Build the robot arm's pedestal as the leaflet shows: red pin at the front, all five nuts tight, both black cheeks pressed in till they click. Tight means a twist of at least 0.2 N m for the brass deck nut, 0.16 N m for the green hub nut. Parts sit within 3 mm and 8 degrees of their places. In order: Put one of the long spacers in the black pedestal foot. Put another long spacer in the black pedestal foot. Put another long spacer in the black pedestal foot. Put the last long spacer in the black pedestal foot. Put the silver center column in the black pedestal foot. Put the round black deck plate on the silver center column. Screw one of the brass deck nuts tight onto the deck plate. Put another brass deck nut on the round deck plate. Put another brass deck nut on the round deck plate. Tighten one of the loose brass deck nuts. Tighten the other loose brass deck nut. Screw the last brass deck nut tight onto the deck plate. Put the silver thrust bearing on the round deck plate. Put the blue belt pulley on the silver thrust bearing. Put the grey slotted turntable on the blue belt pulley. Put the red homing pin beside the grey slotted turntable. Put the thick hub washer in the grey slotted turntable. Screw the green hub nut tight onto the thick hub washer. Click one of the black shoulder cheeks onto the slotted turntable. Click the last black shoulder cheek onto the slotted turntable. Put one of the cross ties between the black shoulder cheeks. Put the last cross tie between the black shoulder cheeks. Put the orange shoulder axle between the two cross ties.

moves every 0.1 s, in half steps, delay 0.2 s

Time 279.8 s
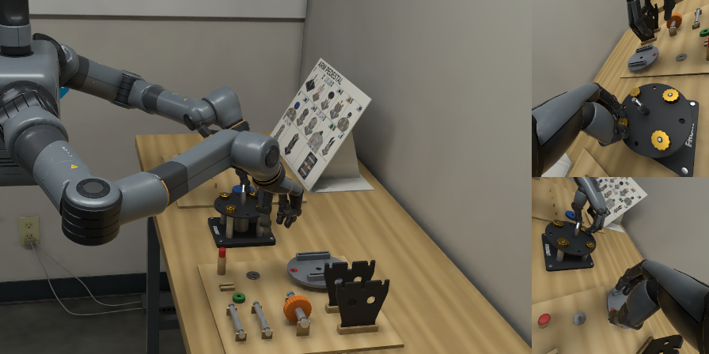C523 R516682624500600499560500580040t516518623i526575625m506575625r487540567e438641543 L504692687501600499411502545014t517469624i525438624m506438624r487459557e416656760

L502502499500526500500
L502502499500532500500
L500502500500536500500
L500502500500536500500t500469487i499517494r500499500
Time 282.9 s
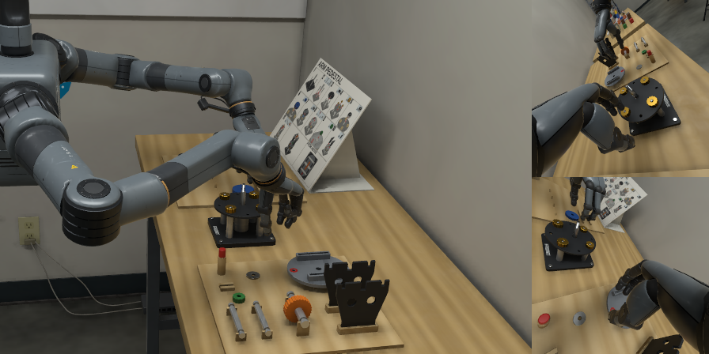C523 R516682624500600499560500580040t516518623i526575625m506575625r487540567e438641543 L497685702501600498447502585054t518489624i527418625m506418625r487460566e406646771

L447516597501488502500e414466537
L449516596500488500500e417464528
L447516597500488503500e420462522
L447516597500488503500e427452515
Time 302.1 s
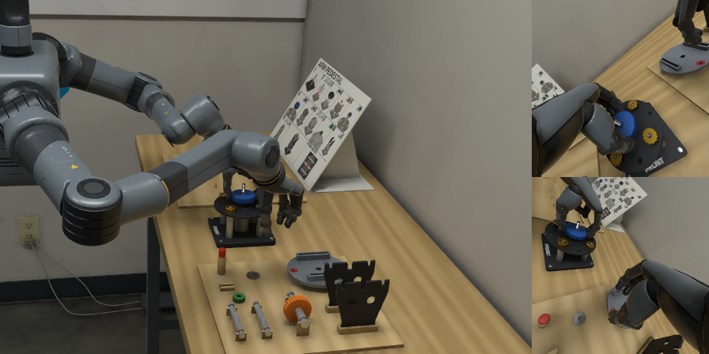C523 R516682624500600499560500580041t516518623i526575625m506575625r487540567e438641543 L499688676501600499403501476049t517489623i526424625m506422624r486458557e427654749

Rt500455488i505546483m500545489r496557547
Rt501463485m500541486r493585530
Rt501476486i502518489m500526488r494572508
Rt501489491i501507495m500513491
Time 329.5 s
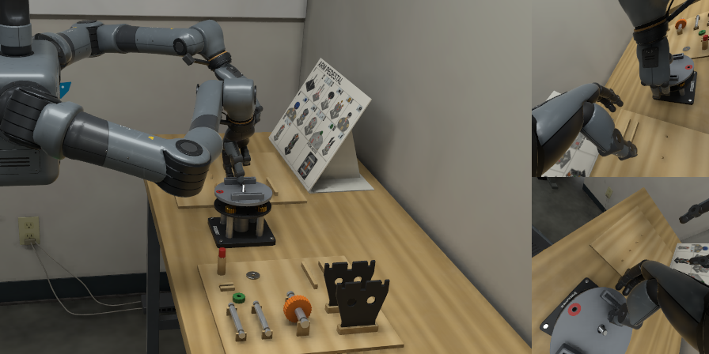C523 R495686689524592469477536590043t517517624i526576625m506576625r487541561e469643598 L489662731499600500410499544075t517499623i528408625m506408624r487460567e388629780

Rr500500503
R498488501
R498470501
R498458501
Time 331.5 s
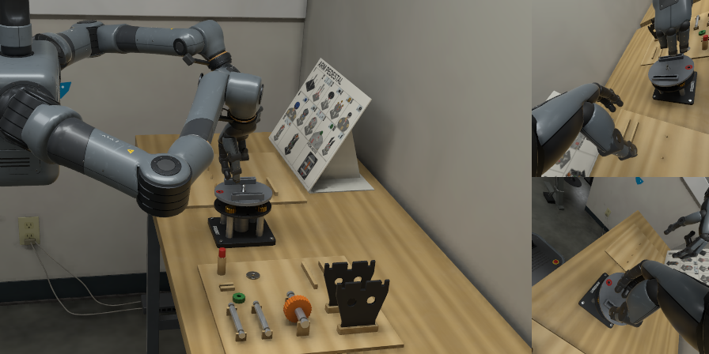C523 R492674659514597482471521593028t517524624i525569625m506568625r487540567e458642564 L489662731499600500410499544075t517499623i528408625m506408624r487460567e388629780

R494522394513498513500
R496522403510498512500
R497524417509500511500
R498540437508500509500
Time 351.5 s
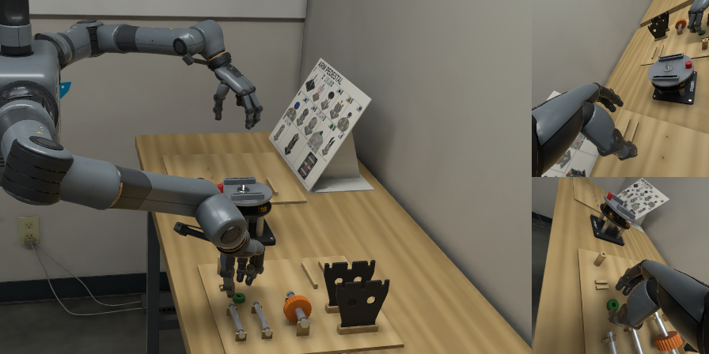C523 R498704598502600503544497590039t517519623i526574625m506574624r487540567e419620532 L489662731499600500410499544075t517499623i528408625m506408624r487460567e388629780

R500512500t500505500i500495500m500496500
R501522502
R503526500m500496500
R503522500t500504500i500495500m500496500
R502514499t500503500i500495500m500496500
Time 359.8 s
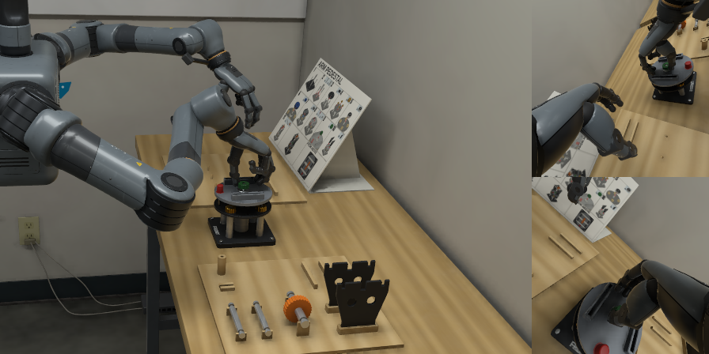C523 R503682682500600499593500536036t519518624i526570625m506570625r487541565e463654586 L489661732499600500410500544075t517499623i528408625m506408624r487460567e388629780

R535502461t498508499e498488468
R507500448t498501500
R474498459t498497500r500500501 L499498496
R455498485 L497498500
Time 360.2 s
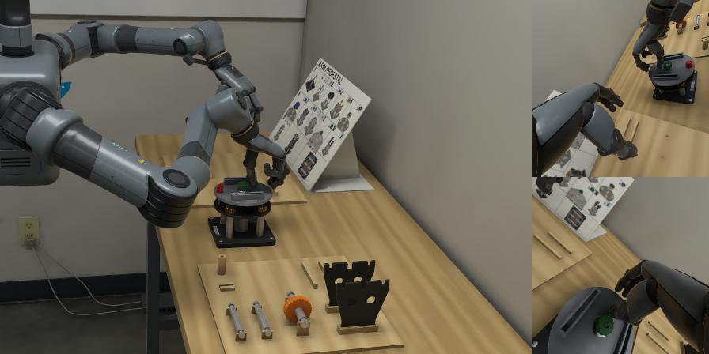C523 R509682675500600499593500536026t518528623i526570625m506570625r487541565e463652580 L489662731499600500410499544075t517499623i528408625m506408624r487460567e388629780

R458500511t499497500
R469500528t500498500r500500501
R483500537t502498500
R497500538t504501500
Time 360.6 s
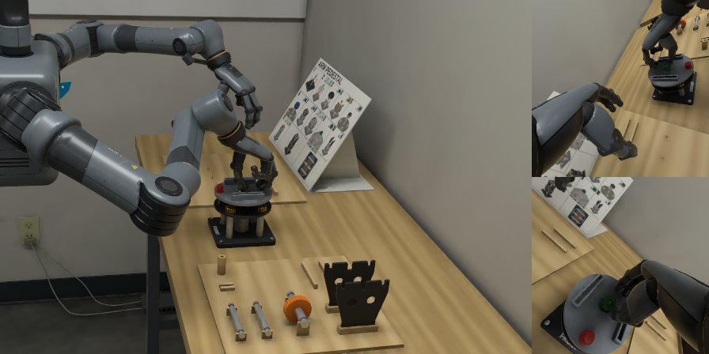C523 R502682675500600499593500536032t513522623i526570625m506570625r487541566e461654579 L489662731499600500410499544075t517499623i528408625m506408624r487460567e388629780

R515500534t505505500
R530500524t505508500
R546500509t503510499
R552500488t500511499
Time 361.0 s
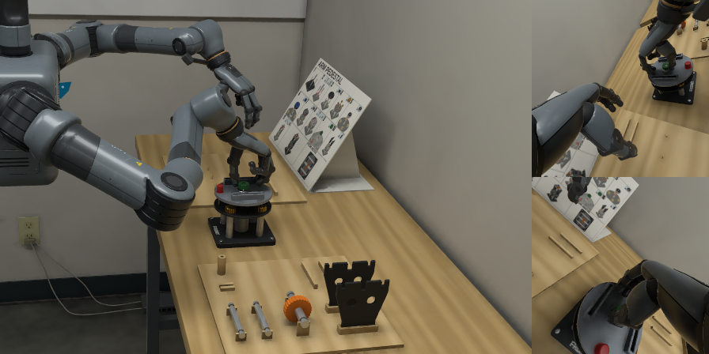C523 R503682682500600499593500536037t519517624i526570625m506570625r487541567e463654585 L489662731499600500410499544075t517499623i528408625m506408624r487460567e388629780

R534500462t498508499 L503500497
R506500447t497502500e488494450
R474500459t498498500
R455498485t498496500
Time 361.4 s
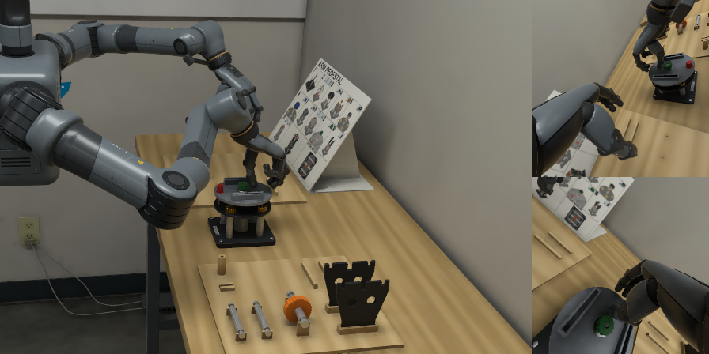C523 R509683675500600499593500536027t519527623i526570625m506570625r487541567e462653580 L490662731499600500410499544075t517499623i528408625m506408624r487460567e388629780

R458500511
R471500528
R485500538
R497500538t504501500
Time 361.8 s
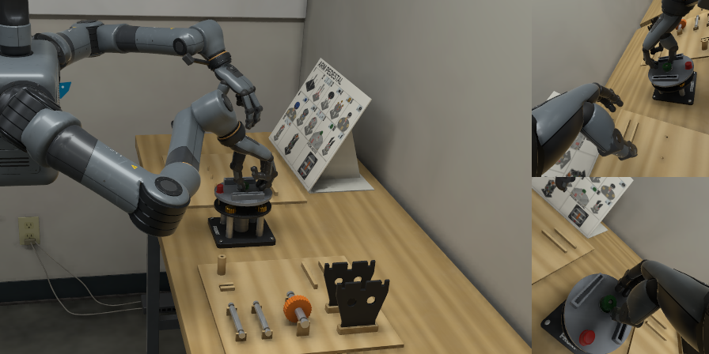C523 R502682675500600499593500536032t513521623i526570625m506570625r487541567e461654579 L489662731499600500410499544075t517499623i528408625m506408624r487460567e388629780

R515500534t505505500 L498500504
R530500524t505508500
R545500507t503511499
R552500491t501511499 L503502497
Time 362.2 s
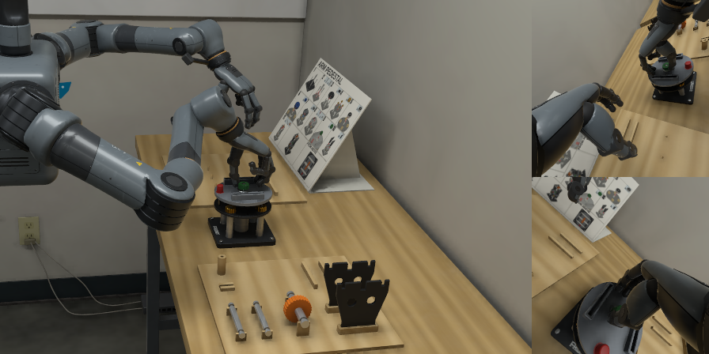C523 R503682682500600499593500536037t519517624i526570625m506570625r487541567e463654585 L489662732499600500410500544075t517499623i528408625m506408624r487460567e387628780

R538500487t498509499 L503500495
Rt497502500
Rt498498500
Rt498496500
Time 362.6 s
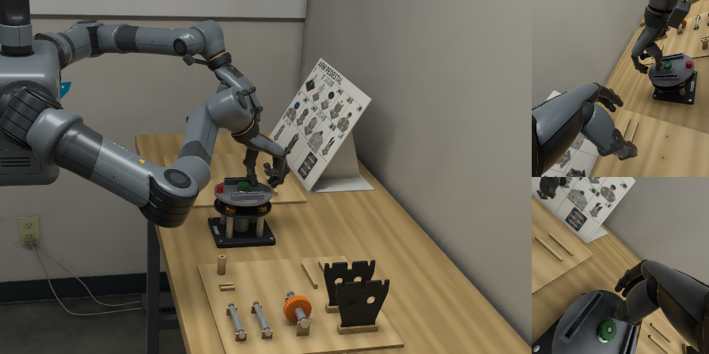C523 R510683680500600499593500536026t519528623i526570625m506570625r487541567e464653585 L490662731499600500410499544075t517499623i528408625m506408624r487460567e388629780

R500500503
hold
R501500486
R497500461e491496461
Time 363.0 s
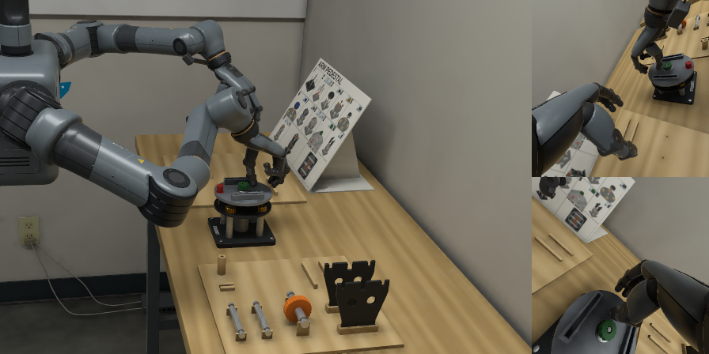C523 R510683681500600499593500536030t517524623i526570625m506570625r487541567e464653585 L489662731499600500410499544075t517499623i528408625m506408624r487460567e388629780

R483500457500500497500e489496455
R463498471
R455500495
R464500519
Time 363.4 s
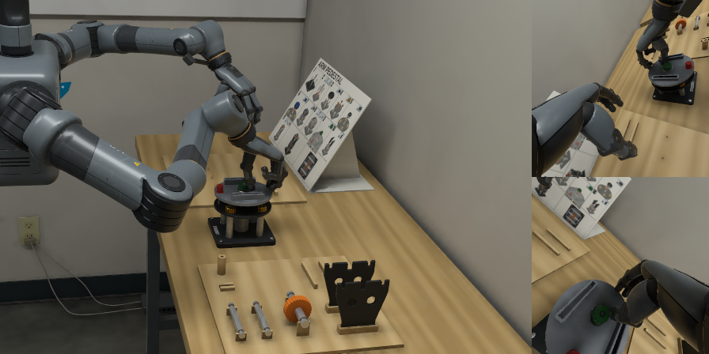C523 R506683673501600499593499536030t517524623i526570625m506570625r487541567e461653578 L489662731499600500410499544075t517499623i528408625m506408624r487460567e388629780

R477502535
R489500540t504500501
R506500539 L498500504
R524500532500500500500t506507500
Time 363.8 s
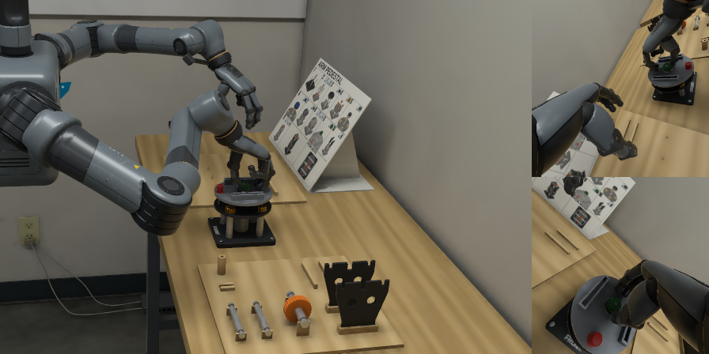C523 R501683678501600499593499536037t513517624i526570625m506570625r487541567e462654581 L489661731499600500410499544075t517499623i528408625m506408624r487460567e388629780

R538500515t504511499 L503502503
R552500497t502511499 L504502499
R544500475t499509499
R521500452t498503499
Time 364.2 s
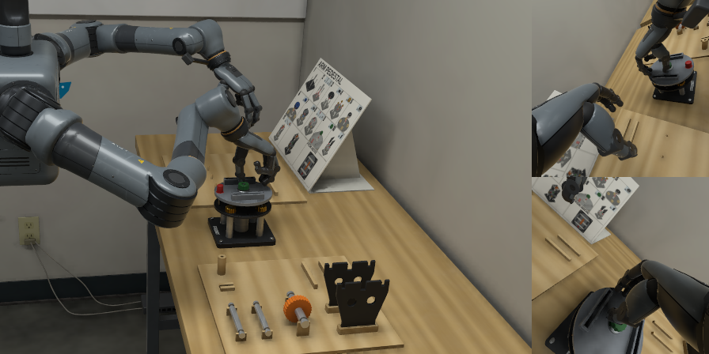C523 R507683682501600499593499536030t520524624i526570625m506570625r487541567e464653586 L489662732499600500410499544075t517499623i528408625m506408624r487460567e388629780

R488500450t497498500 L499498496
R460498470e488500463
R455498498t498497500 L498500501
R465500521
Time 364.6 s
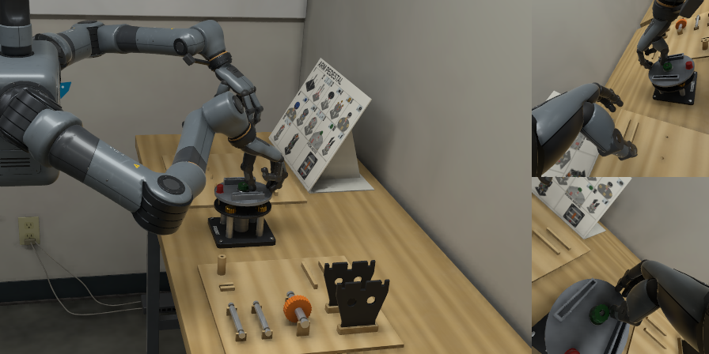C523 R506683673501600499593499536028t517526623i526570625m506570625r487541567e461653578 L489662731499600500410499544075t517499623i528408625m506408624r487460567e388629780

R478502533t501498500
R489500540 L500500503
R504500540t506503500 L498500504
R524500532t506507500
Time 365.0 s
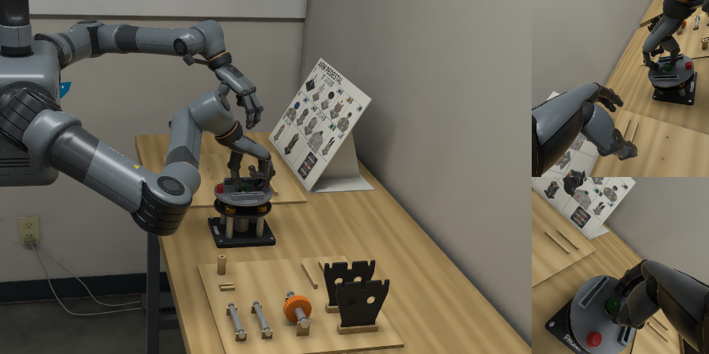C523 R501683678501600499593499536037t513517624i526570625m506570625r487541567e462654581 L489662731499600500410499544075t517499623i528408625m506408624r487460567e388629780

R539500517t505510500
R550500498t502512499
R544500475t499510499 L502500496
R521500452t498504499
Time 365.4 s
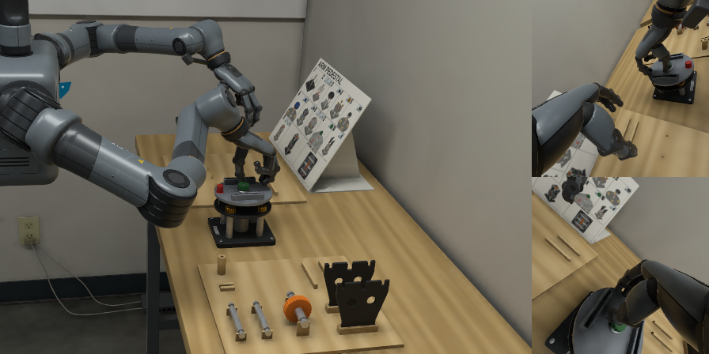C523 R507683682501600499593499536031t520523624i526570625m506570625r487541567e464653586 L489662732499600500410499544075t517499623i528408625m506408624r487460567e388629780

R489498452t497498500
R462498472t498496500e489500465
R455500498
R464500519
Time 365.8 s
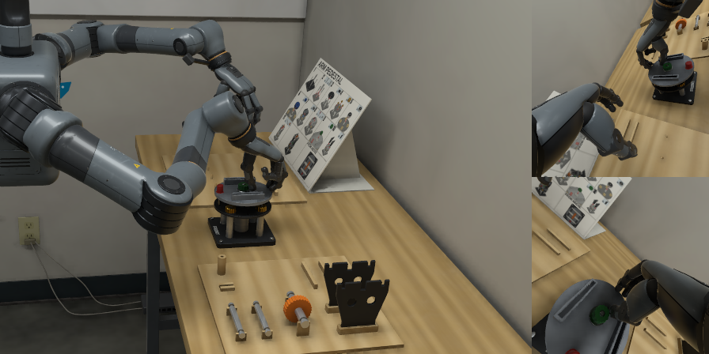C523 R506683673501600499593499536028t517526623i526570625m506570625r487541567e461653578 L489662731499600500410499544075t517499623i528408625m506408624r487460567e388629780

R475500533
R489500540t504499501
R504500540t506503500 L498500504
R522500534t506507500
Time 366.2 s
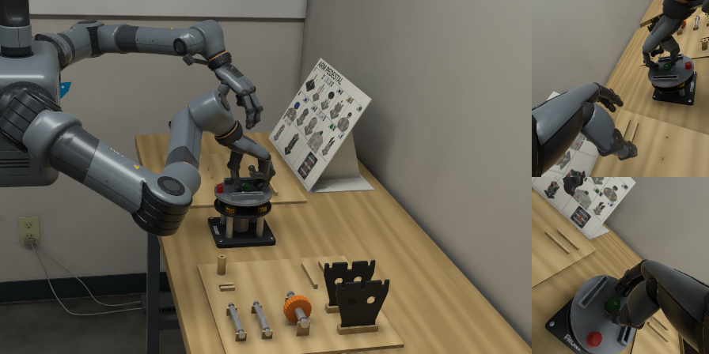C523 R501683678501600499593499536037t513517624i526570625m506570625r487541567e462654581 L489661731499600500410499544075t517499623i528408625m506408624r487460567e388629780

R539500517t504510499 L503502503
R552500497t501511499 L504502499
R543500473t499508499
R518500452t498502500
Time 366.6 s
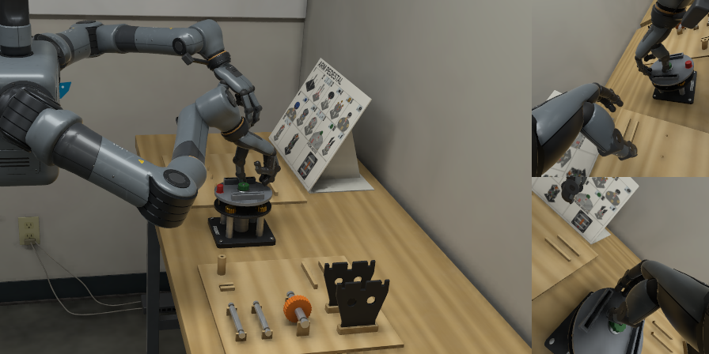C523 R508683682501600499593499536030t520524624i526570625m506570625r487541567e464653586 L489662732499600500410499544075t517499623i528408625m506408624r487460567e388629780

R488500453t498498500e488496453
R460498473
R455498498t499497500
R462500520
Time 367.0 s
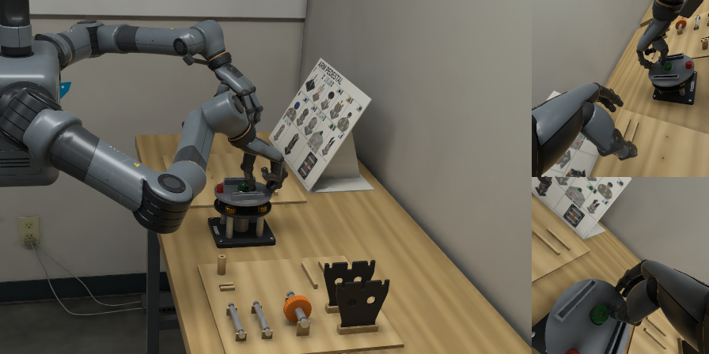C523 R506683673501600499593499536028t517526623i526570625m506570625r487541567e461653578 L489662731499600500410499544075t517499623i528408625m506408624r487460567e388629780

R475502536t502497501
R489500540
R506498539t505503500
R524500532t505507500 L500500503
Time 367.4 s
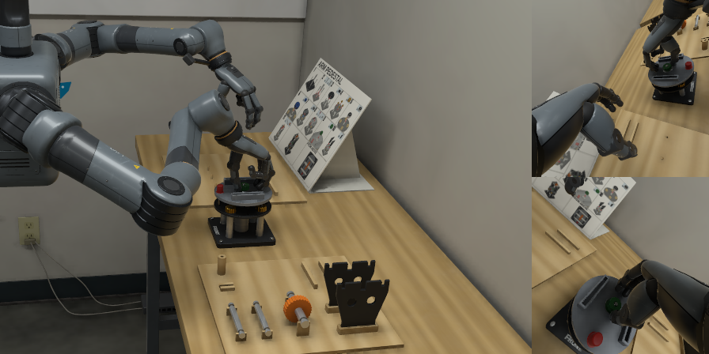C523 R501683678501600499593499536037t514517624i526570625m506570625r487541567e462654581 L489662731499600500410499544075t517499623i528408625m506408624r487460567e388629780

R538500515t503509499
R552500497t501510499 L503502497
R545500489t499508498
R524500491t498503499
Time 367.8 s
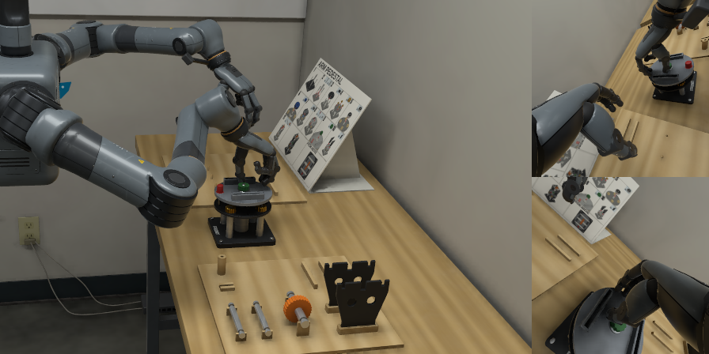C523 R507683682501600499593499536031t520523624i526570625m506570625r487541567e464653586 L489662732499600500410499544075t517499623i528408625m506408624r487460567e388629780

Rt498499500
R498498501t498497501
hold
hold
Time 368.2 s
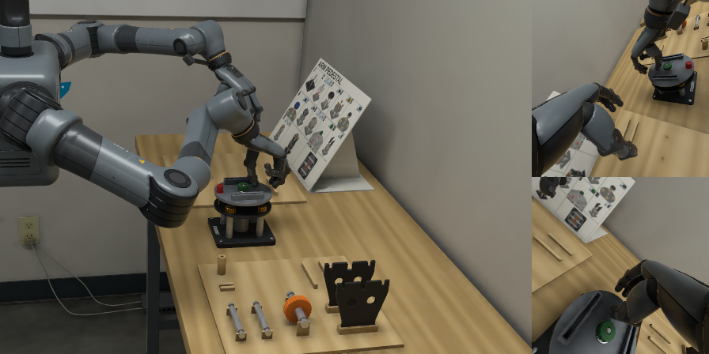C523 R510683681501600499593499536029t518525623i526570625m506570625r487541567e464653585 L489662731499600500410499544075t517499623i528408625m506408624r487460567e388629780

R499500473
R492500449501500502500 L500498500
R472500456e486498454
R454498481 L499498498
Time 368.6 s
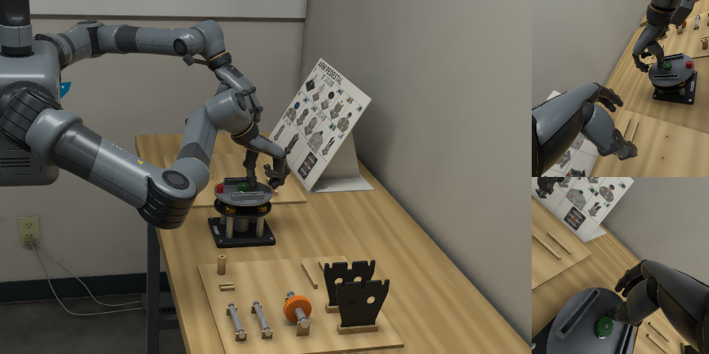C523 R510683676501600499593499536030t517524624i526570625m506570625r487541567e462653580 L489662731499600500410499544075t517499623i528408625m506408624r487460567e388629780

R456498510498500501500
R470500530
R486500537
R499500537
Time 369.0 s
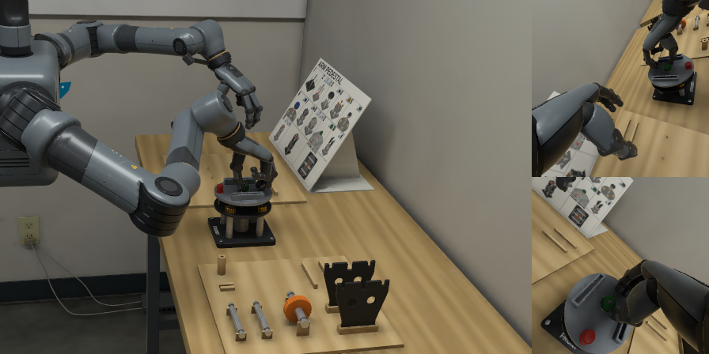C523 R501683675500600499593500536033t514521624i526570625m506570625r487541567e461654579 L489662731499600500410499544075t517499623i528408625m506408624r487460567e388629780

R515500531t504506499 L500500503
R530500524t504509499
R546500506t502511498 L503502500
R554500487t500512498
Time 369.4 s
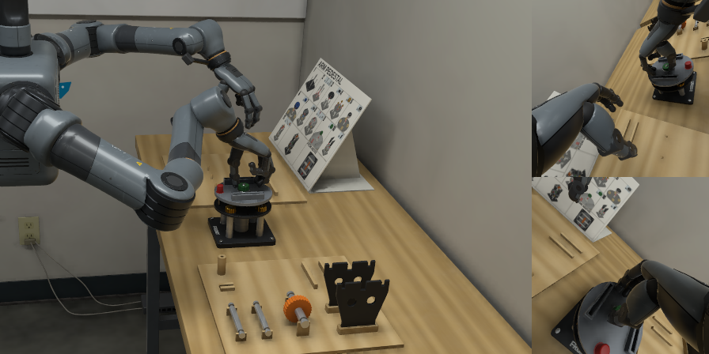C523 R502683681500600499593500536038t518516624i526570625m506570625r487541567e463654584 L489661731499600500410499544075t517499623i528408625m506408624r487460567e388629780

R537502463t497508498
R507500448t498501500
R473498457t498497501e487498456
R453496484t499496501
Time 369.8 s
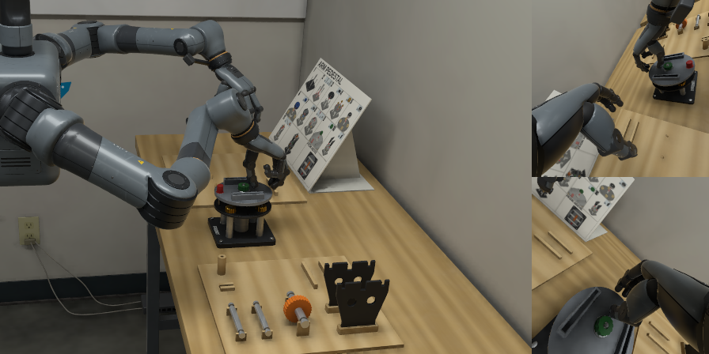C523 R510683675500600499593500536026t518528622i526570625m506570625r487541567e462653581 L490662731499600500410499544075t517499623i528408625m506408624r487460567e388629780

R458500506t499497501
R473502517t500498500
R486502514
hold
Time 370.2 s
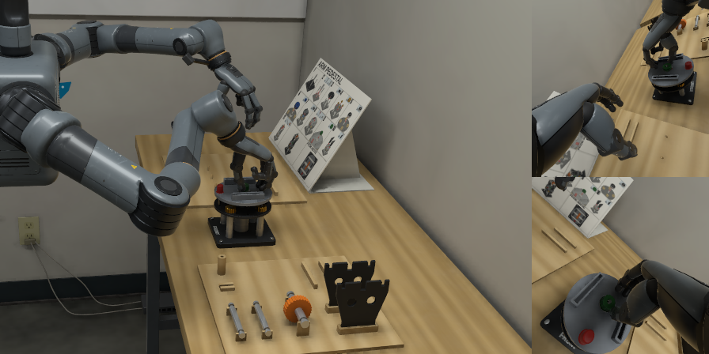C523 R502683674500600499593500536031t515523624i526570625m506570625r487541567e461654578 L489662731499600500410499544075t517499623i528408625m506408624r487460567e388629780

R500498503t503501500
Rt503502500
R500498503t502501500i500498500
R489498506t501506499i500496499m500498499r500500499
R481496508499496498500t501510499i500494499m500496499r500500497
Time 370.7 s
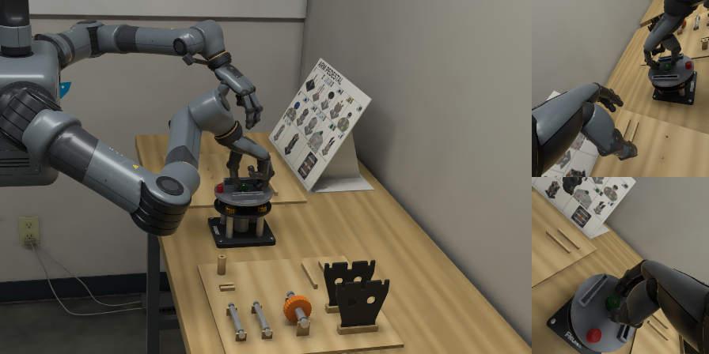C523 R501683675500600499593500536033t516521624i526570625m506570625r487541567e461654579 L489662731499600500410499544075t517499623i528408625m506408624r487460567e388629780

R485496507499482498500t501512498i500494499m500495499
R495498504500466500500r500500497
R502500499502446499500t500497501i500504501m500502501r500500502
R503500497502428499500t500495501
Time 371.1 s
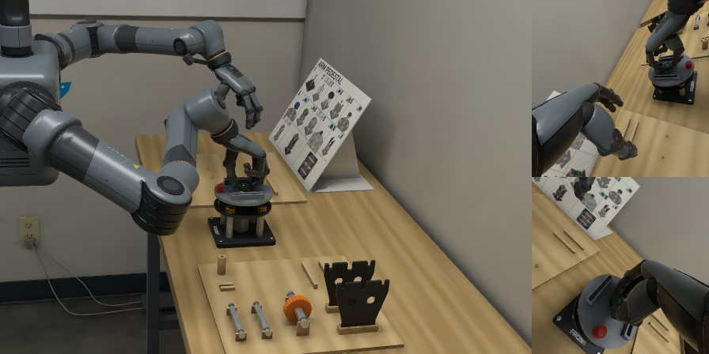C523 R498682676501600499591500542022t517528623i525565624m506567624r487541564e461654578 L489662731499600500410499544075t517499623i528408625m506408624r487460567e388629780

R503500497500420500500t499494501
R502500499501422502500
R502498499503436500500t500499500e503472485
R502498499503454500500t500501500
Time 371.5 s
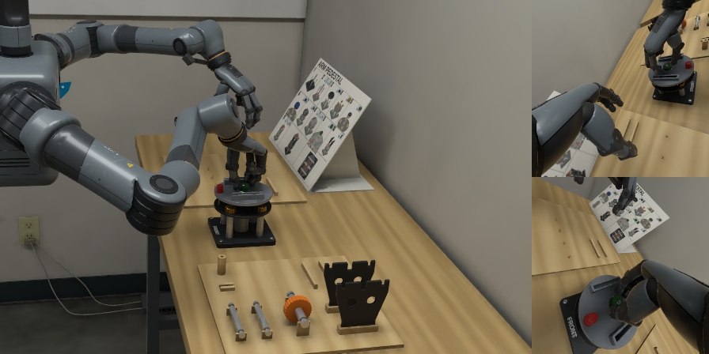C523 R498682676501600498555501584028t517524624i525568625m506569625r487541566e460648571 L489662731499600500410499544075t517499623i528408625m506408624r487460567e388629780

R500500500504474499500
R499504498
R500504497503498500500
Rt500501500
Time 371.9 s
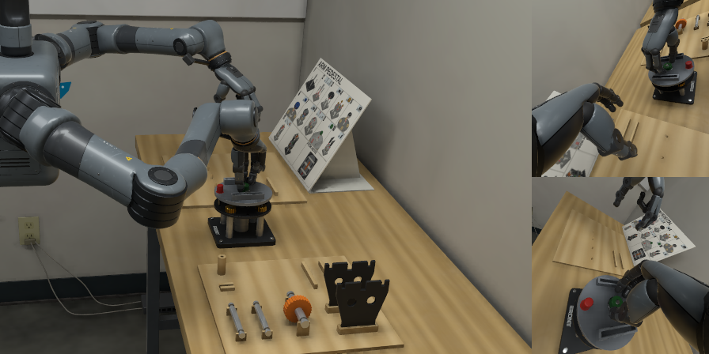C523 R498682676502600501528499596029t517524624i525569625m506569625r487541566e460646569 L489662731499600500410499544075t517499623i528408625m506408624r487460567e388629780

hold
hold
R500500500500502500500t500503500i499493500m500495500
R499500498497502500500t500501500
Ri499493500m500495500
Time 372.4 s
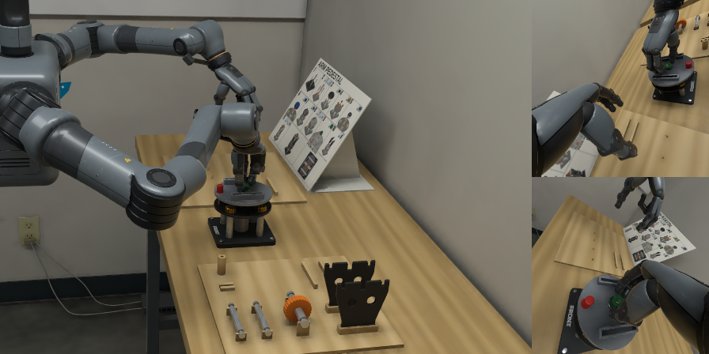C523 R498683676501600502528498596028t517524624i525569625m506569625r487541566e460646569 L489662731499600500410499544075t517499623i528408625m506408624r487460567e388629780

Ri499493499m500495500
Ri500498499m500495500
Rm500495500
Rt500508499i500495499m500498499
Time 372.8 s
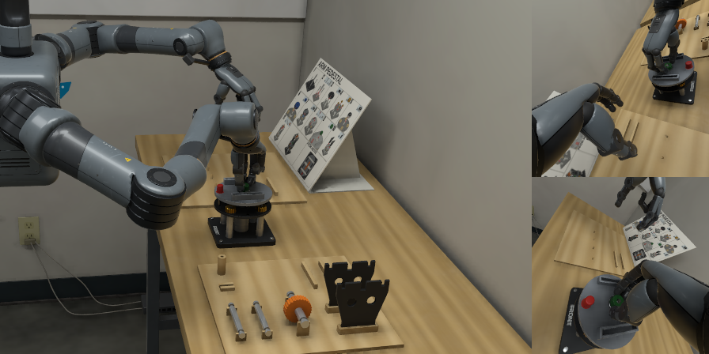C523 R498683676502600501528499596021t517525624i525562625m506562625r487541566e460646569 L489662731499600500410499544075t517499623i528408625m506408624r487460567e388629780

Rt501519495i499489497m500494497r500500498
R499500498500502500500t502527491i499485495m500490494r500500497
R500500500500506500500t502523492i499486495m500490495
R500498500500510500500t502523493i499485495m500489495r500500497
R500498500500516500500t503525492i499484495m500488495r500500497
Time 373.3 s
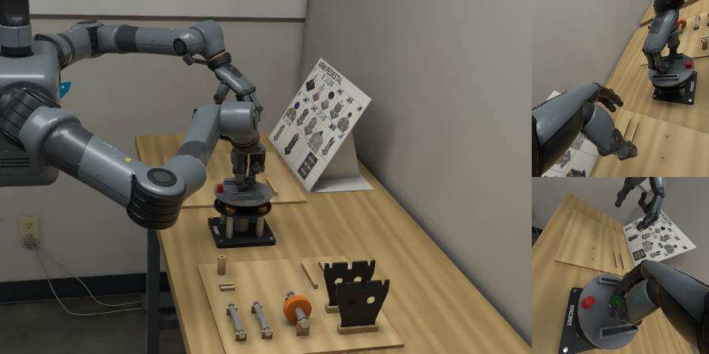C523 R498683676502600501530499596017t517528624i525561625m506561624r487541564e460646569 L489662731499600500410499544075t517499623i528408625m506408624r487460567e388629780

R500498500500522500500t503528490i499483494m500486494
R500498500500528500500t504529490r500500497
R502498499500532500500t505530489
R502500499500534500500m500485493r500501497
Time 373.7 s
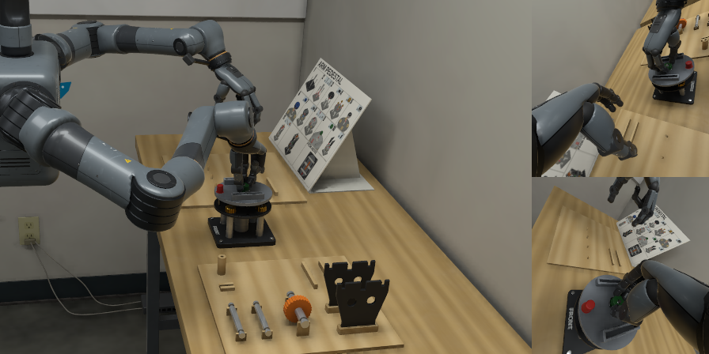C523 R498683676502600501540499592016t516528623i525559625m506561625r487541561e460647569 L489662731499600500410499544075t517499623i528408625m506408624r487460567e388629780

R502500499500534500500t506531488i499483493m500484492
R503500497500534500500t507531488i499484493r500501498
R503500497498534501500
R502498496498532501500
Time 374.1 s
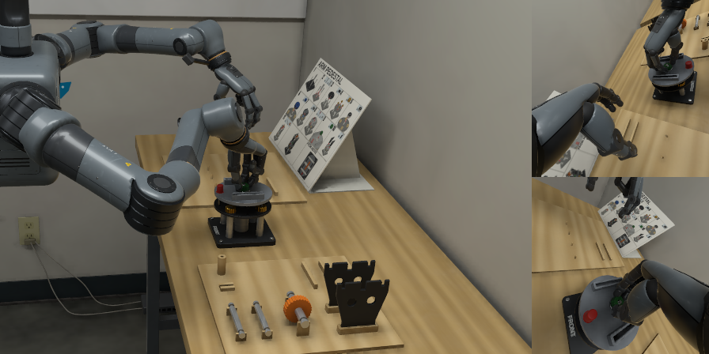C523 R498683677502600501563498577015t514528623i524558625m506561625r487542558e459650571 L489662732499600500410499544075t517499623i528408625m506408624r487460567e388629780

R502498496500528500500
R502500496500520500500
R502500496499514498500t509531488r500501499
R502498496497510500500
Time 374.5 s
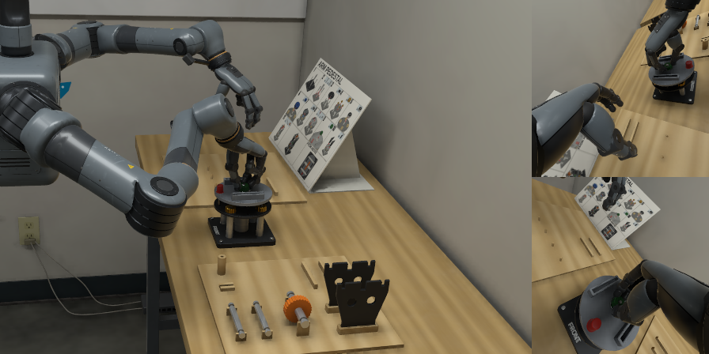C523 R498683677501600501578498562015t513528623i524557624m506562625r487542557e460653574 L489662732499600500410499544075t517499623i528408625m506408624r487460567e388629780

R502498496498508501500
R502500496500510500500
R500500497500498500500t510531488i499486495m500482491
hold
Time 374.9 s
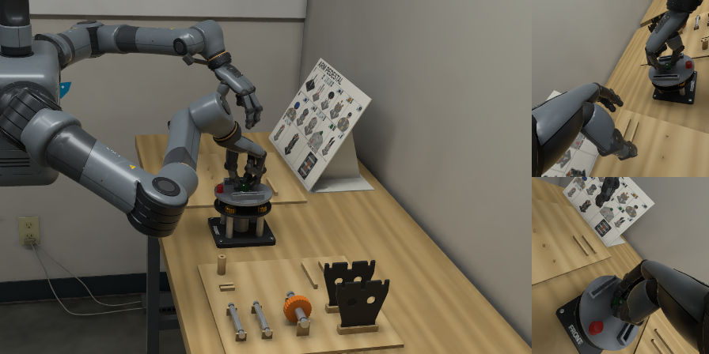C523 R498683677501600500582499557015t514528623i524557624m506562625r486543556e460653575 L489662732499600500410499544075t517499623i528408625m506408624r487460567e388629780

hold
hold
R500500497
Rt506521494i499491497m500488495
R500498497t501505499i500498499m500497499
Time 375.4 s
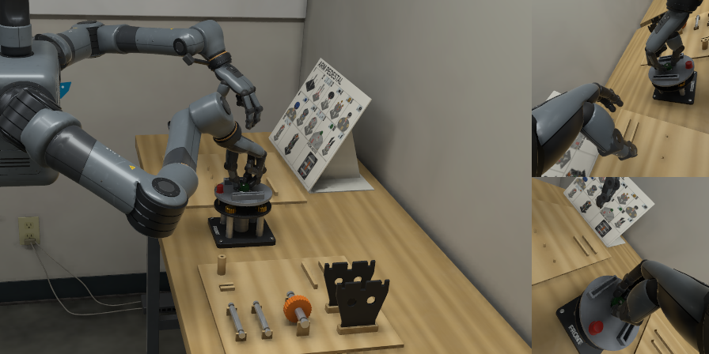C523 R498682677502600500581499558016t515528624i524557625m506563625r486543556e460653574 L489662731499600500410499544075t517499623i528408625m506408624r487460567e388629780

Rt500499500i500501500m500501500
R500498497t500499500i500501500m500501500
R500492497t500498500i500502500m500501500
R500478497t500498500i500502500m500502500
R501464494t501494499i501509499m500506499r500499502
R506460488499496498500t501496499i501511499r500498506
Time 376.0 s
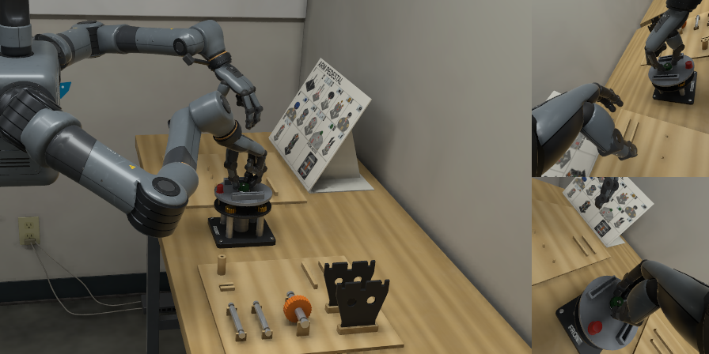C523 R498680677502600500582499558021t515525624i525560625m506565625r486543556e461652575 L489662731499600500410499544075t517499623i528408625m506408624r487460567e388629780

R512464477499490496500t502499500r500498508
R523480461498486494500i500504500r500498506
R531494444497482493500r500499505
R540502426496476488500r500500503
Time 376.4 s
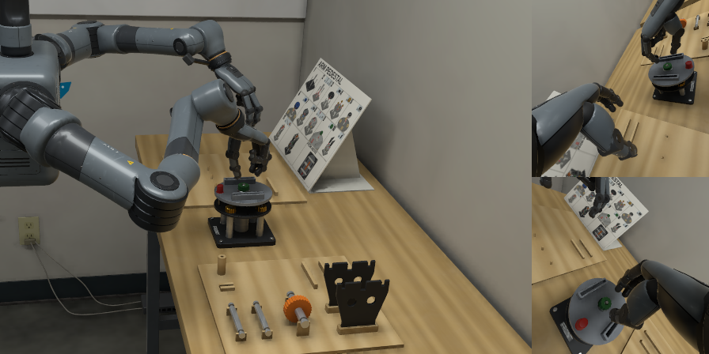C523 R501673672504600499578497563032t516522623i526570624m506570625r487540563e460648570 L489662731499600500410499544075t517499623i528408625m506408624r487460567e388629780

R547502413496472485500e460468422
R552502406496472485500
R552502406496470485500
R554502407495470484500
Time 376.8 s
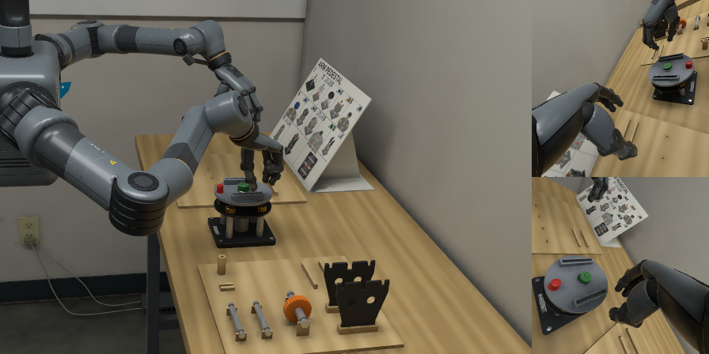C523 R511674653514599497564493577031t517523624i526570624m506570625r487540566e452642555 L489662731499600500410499544075t517499623i528408625m506408624r487460567e388629780

R555502406495470484500
R554502405494470487500
R554502405494470487500
R554502405495470484500
